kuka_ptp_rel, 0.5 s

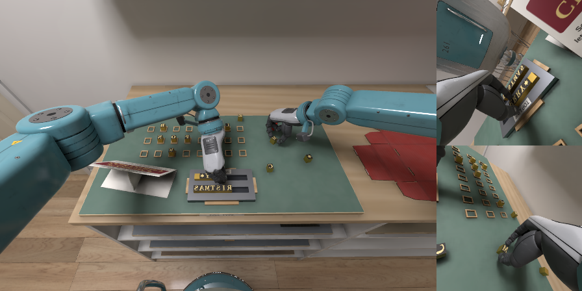R joints 92 47 -107 95 70 -34 22, 554 -189 45, 0 0 -100, 80 60 0, 12, tips 15 28 124, 15 65 126, 6 44 74. L joints 79 9 -87 67 115 -90 -130, 410 -13 46, -2 -33 -94, 100 1 -2, 6, tips 14 -32 124, 15 -61 126, 6 -45 64. Torso joints 309. Base. Head 0 52. Camera 143 0 518, 62 0 -78, 0 -100 0

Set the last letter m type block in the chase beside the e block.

R: PTP_REL {A1 -0.57, A2 -0.26, A3 -0.02, A4 -0.52, A5 -0.32, A6 0.44, A7 -0.01}
R: GRIP(0.0)
R: SET_thumb({thumb_x 0.2, thumb_y 3.5, thumb_z -0.8})
R: SET_index({index_x 1.2, index_y -8.2, index_z -1.5})
L: PTP_REL {A1 1.69, A2 0.89, A3 1.46, A4 2.44, A5 0.98, A6 -0.99, A7 3.50}
L: GRIP(11.1)
L: SET_thumb({thumb_x 0.6, thumb_y 2.8, thumb_z 0.0})
L: SET_index({index_x -0.1, index_y -3.2, index_z 0.2})
L: SET_middle({middle_x 0.1, middle_y 0.0, middle_z 2.1})
